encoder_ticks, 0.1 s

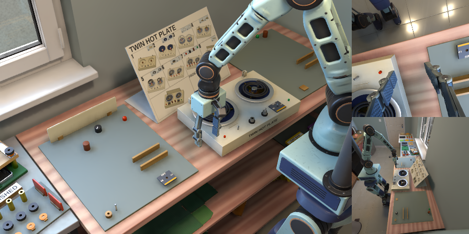R joints -41 23 -8 125 5 33 30, 349 212 115, 0 -1 -100, 0 100 -1, 65. Torso joints 439. Base. Camera -357 913 1085, 58 -47 -67, -64 -77 -1
1578,2307,1955,3471,2100,2423,2390,65,439,0,0,2048

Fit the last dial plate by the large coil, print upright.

1523,2352,1968,3395,2104,2451,2458,65,439,0,0,2048
